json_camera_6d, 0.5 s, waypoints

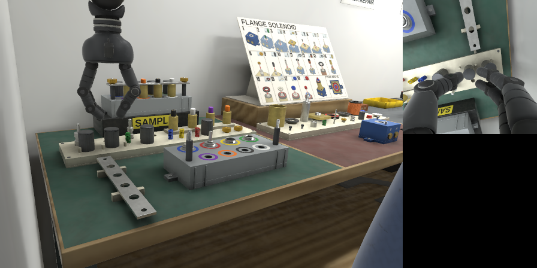R -220 -58 697, -5 96 27, -97 2 -26, 26, tips 0 -25 177, 15 24 178, -15 24 178. Base. Camera 268, 4 -96 -28
{"arm": {"position": [-0.220, -0.058, 0.697], "rotation": [0.251, 0.277, -0.927, -0.966, 0.018, -0.257], "gripper": 0.026, "thumb": [0.000, -0.025, 0.177], "index": [0.015, 0.024, 0.178], "middle": [-0.015, 0.024, 0.178]}, "base": [0.000, 0.000, 0.000]}

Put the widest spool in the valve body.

{"arm": {"position": [-0.305, -0.036, 0.716], "rotation": [0.282, 0.288, -0.915, -0.958, 0.037, -0.284], "gripper": 0.026, "thumb": [0.000, -0.025, 0.176], "index": [0.015, 0.023, 0.178], "middle": [-0.015, 0.024, 0.178]}, "base": [0.000, 0.000, 0.000]}
